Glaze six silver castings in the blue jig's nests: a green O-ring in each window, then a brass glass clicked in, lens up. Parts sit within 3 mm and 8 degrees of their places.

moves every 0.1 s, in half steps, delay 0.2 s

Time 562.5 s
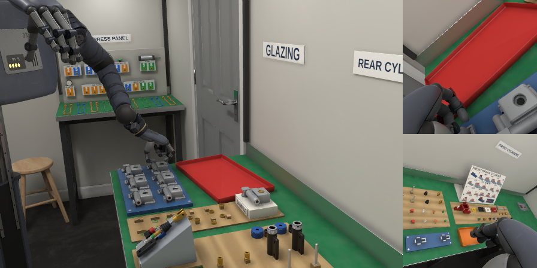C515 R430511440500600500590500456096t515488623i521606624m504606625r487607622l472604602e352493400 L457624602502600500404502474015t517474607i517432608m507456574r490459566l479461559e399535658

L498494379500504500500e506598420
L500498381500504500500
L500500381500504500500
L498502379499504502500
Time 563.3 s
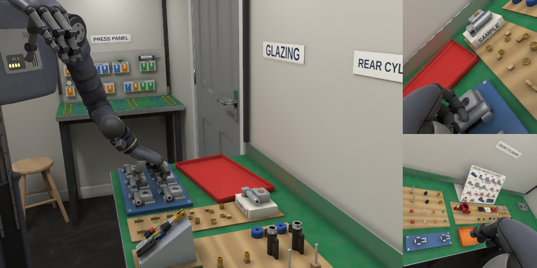C515 R430511440500600500590500456096t515488623i521606624m504606625r487607622l472604602e352493400 L457623546502600501402502480015t517474607i517432608m507456574r490459566l479461559e402575620

L498516382500504500500e512522391
L498522382498504499500e511514392
L499528388498504499500e511506398
L499536406
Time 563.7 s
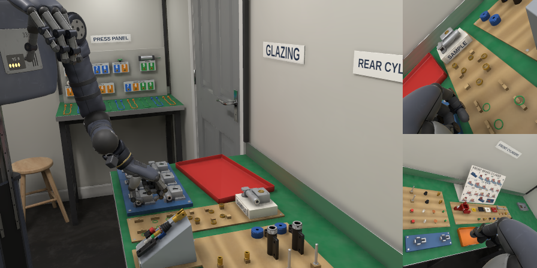C515 R430511440500600500590500456096t515488623i521606624m504606625r487607622l472604602e352493400 L456626523501600501402502483015t517474607i517432608m507456574r490459566l479461559e405582595

L499542429500502500500
L499542460
L499534486
L500518497
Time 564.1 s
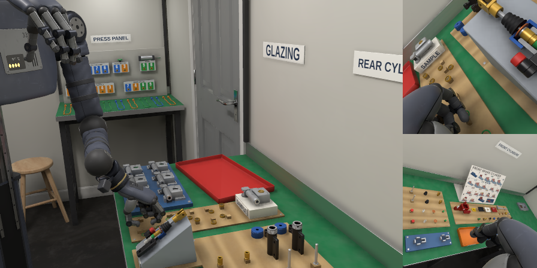C515 R430511440500600500590500456096t515488623i521606624m504606625r487607622l472604602e352493400 L456635500502600501401502485015t517474607i517432608m507456574r490459566l479461559e407582575

hold
hold
hold
L497506500498502499500t500496500i500504500
L497512500t501495500i501505500
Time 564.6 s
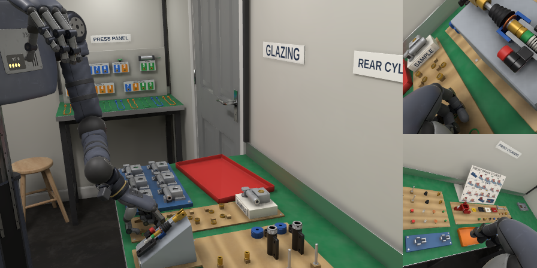C515 R430511440500600500590500456096t515488623i521606624m504606625r487607622l472604602e352493400 L456638499502600501401502485015t517474607i517432608m507456574r490459566l479461559e407582572

L499510502i501505500
L500506500t500497500i501505500
Li500505500
Lt500498500i500505500
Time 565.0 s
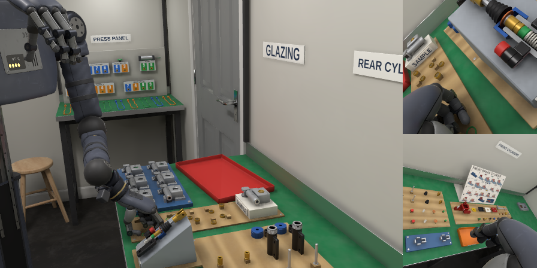C515 R430511440500600500590500456096t515488623i521606624m504606625r487607622l472604602e352493400 L456640499503600500401503486009t518470606i518437608m507456574r490459566l479461559e406582573

Lt500497500i500505500
Lt500497500i500505500
Lt501500500i500501500
Lm500500498r500500498l500500499
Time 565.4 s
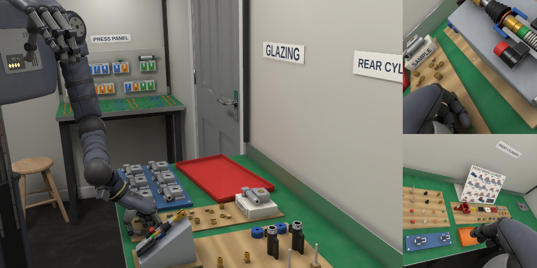C515 R430511440500600500590500456096t515488623i521606624m504606625r487607622l472604602e352493400 L456640499503600500401503486004t517468606i518442608m507456574r490459566l479461559e406582573

Lt500499499i500501499l500500498
Lm500500497r500500497
L499502502
L499498502
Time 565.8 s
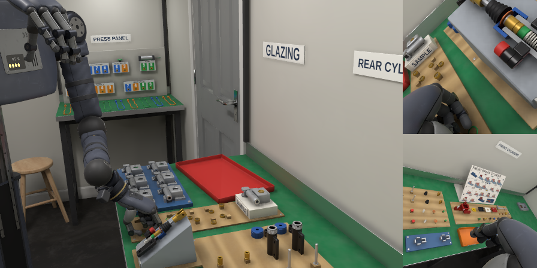C515 R430511440500600500590500456096t515488623i521606624m504606625r487607622l472604602e352493400 L456640499503600500401503486003t518468606i519443607m507456572r490459564l479461558e406582573

L499492502t500499500l500499499
L500488500
L500490500
L500494500i500501500m500500501
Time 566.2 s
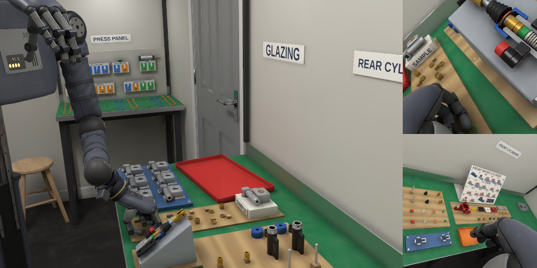C515 R430511440500600500590500456096t515488623i521606624m504606625r487607622l472604602e352493400 L456639499502600500401502486003t518467606i518443607m507456570r490460563l479461557e406582573

Lr500500501l500500501
hold
hold
L499478507
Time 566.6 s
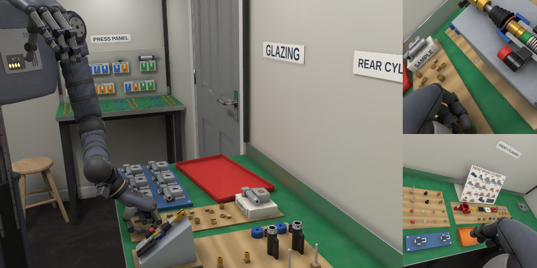C515 R430511440500600500590500456096t515488623i521606624m504606625r487607622l472604602e352493400 L456638499502600500401502486002t518467606i518443608m507456571r490459563l479460557e406582573

L498454519m500500501
L491448552499498502500t500501500e498504553
L485452588499496502500r500500501e491504583
L482464610500494500500e483498600
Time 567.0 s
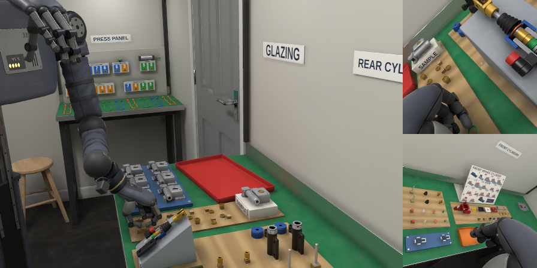C515 R430511440500600500590500456096t515488623i521606624m504606625r487607622l472604602e352493400 L456633501502600500401503486002t518467606i518443608m507456571r490459564l478460557e406582575

L480476618500494500500l500501501e476492607
L478484622502494501500e474482613
L478490622502494501500t500499500e474472613
L479496623500494500500e474462613
